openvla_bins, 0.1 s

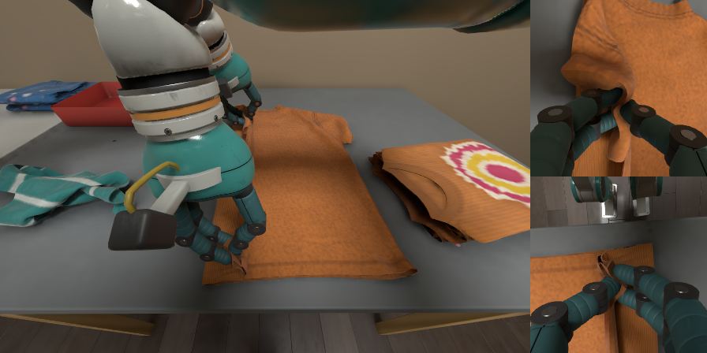R -43 83 213, 11 82 56, -99 8 7, 0, tips 0 -6 145, 12 3 147, -12 5 147. L -48 -144 420, 21 33 92, 97 -19 -15, 0, tips 0 8 146, 12 -5 148, -12 -6 147. Base. Head 0 45. Camera 1045, 0 -71 -71

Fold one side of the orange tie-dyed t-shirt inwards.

129 129 129 128 128 128 0 128 128 128 128 128 128 128 128 128 129 130 130 128 128 128 0 128 128 128 128 128 128 128 128 128 128 128 128 128 128
